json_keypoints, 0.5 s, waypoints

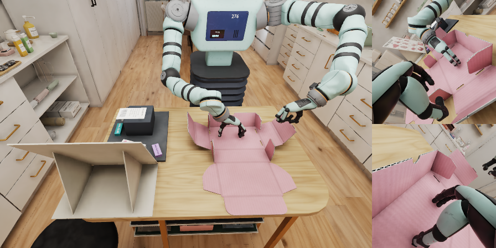R 489 -14 14, 2 1 -100, 0 100 1, 71, tips 14 -4 104, 18 79 105, 4 79 104. L 541 162 113, 3 -13 -99, -11 99 -13, 17, tips 14 -18 91, 14 -57 91, 5 -37 61. Base. Camera 1079 -215 565, -77 2 -64, 3 100 0
{"right": {"points": [486.7, -15.4, 133.6, 488.7, -59.1, 13.0, 488.3, 31.5, 14.2], "thumb": [13.5, -3.8, 103.9], "index": [17.9, 79.3, 105.3], "middle": [3.6, 79.5, 104.4]}, "left": {"points": [538.3, 177.7, 232.4, 539.5, 180.5, 111.1, 543.4, 144.2, 115.9], "thumb": [13.9, -17.7, 90.8], "index": [14.3, -57.4, 91.0], "middle": [5.4, -36.8, 60.6]}, "base": [0.0, 0.0, 0.000]}

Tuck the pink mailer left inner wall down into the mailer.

{"right": {"points": [487.5, -16.1, 120.3, 488.5, -60.2, 0.3, 488.1, 28.0, 0.3], "thumb": [12.7, -0.1, 104.3], "index": [18.1, 80.2, 105.3], "middle": [3.8, 79.3, 105.5]}, "left": {"points": [617.7, 137.3, 208.9, 627.4, 114.2, 90.4, 639.1, 84.8, 101.8], "thumb": [14.3, -20.7, 90.6], "index": [14.0, -57.4, 91.1], "middle": [5.4, -36.9, 62.4]}, "base": [0.0, 0.1, 0.000]}
